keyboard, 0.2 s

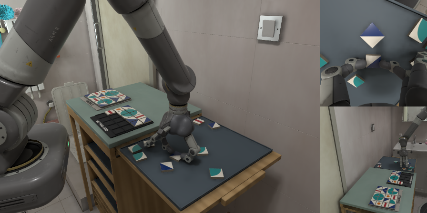R 42 498 685, -3 100 2, -77 -3 64, 32, tips 0 -30 158, 30 119 162, 0 25 160, -30 122 160. Base. Camera 1341, -1 41 91, 100 3 0

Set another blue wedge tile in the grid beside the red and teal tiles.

> a1 r8 w1 x15 index 0 -2 1
